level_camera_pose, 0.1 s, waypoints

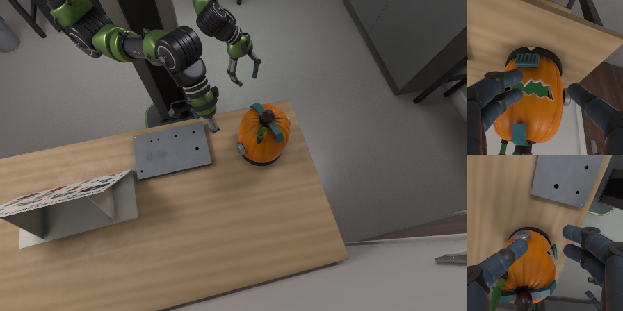R -78 644 354, -2 100 7, -56 -7 83, 38, tips 0 -28 145, 12 27 147, -12 27 146. L 51 767 598, 23 86 -45, 89 0 46, 48, tips 0 34 146, 12 -32 146, -12 -32 147. Base. Camera 959, 0 93 36, 100 -1 0
R480661339498600507444493583038t500500500i500500500m500500500 L513692399523586455589500546048t500500500i500500500m500500500 B500500500

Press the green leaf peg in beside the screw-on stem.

done
